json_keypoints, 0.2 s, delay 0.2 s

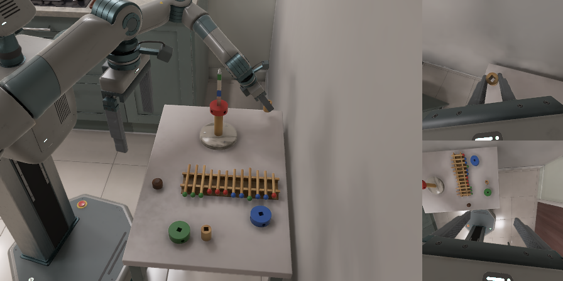R 499 -155 482, 0 0 -100, 0 -100 0, 128. L 699 539 57, 44 32 -84, 59 -81 0, 31. Base. Camera 861 -749 1082, -22 69 -69, 95 30 0
{"right": {"points": [499.2, -154.7, 602.2, 498.9, -80.9, 482.1, 498.8, -228.9, 482.4]}, "left": {"points": [646.0, 500.7, 157.4, 714.0, 518.7, 56.8, 683.8, 559.9, 56.7]}, "base": [0.0, 0.0, 0.000]}

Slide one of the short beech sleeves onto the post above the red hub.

{"right": {"points": [498.3, -155.1, 602.7, 498.2, -81.1, 482.6, 498.1, -229.1, 482.7]}, "left": {"points": [592.7, 465.5, 250.9, 654.2, 494.2, 149.9, 626.1, 524.6, 149.8]}, "base": [0.1, 0.1, 0.000]}
